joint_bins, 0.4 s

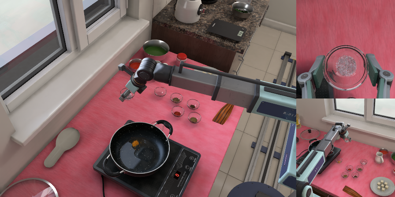R joints -11 90 117 150 -7 -65 17, 863 130 170, 44 -3 -90, -8 -100 0, 65. Torso joints 663. Camera 415 871 1095, 28 -61 -74, -88 -47 6

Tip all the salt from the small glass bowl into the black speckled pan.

97 134 115 114 105 105 193 148 128
